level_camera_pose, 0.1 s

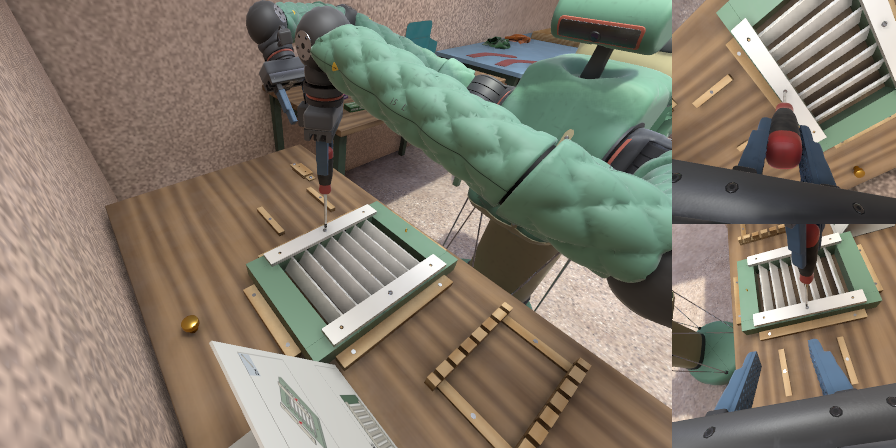R -65 279 686, 41 75 -52, -79 0 -61, 52. L -13 308 522, 1 100 1, -19 1 -98, 29. Camera 532, 2 67 75, 100 -3 0
R484570421541575448421500439052 L497577381501600501481501402029

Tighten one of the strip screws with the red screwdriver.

L497577380500600501528501404000
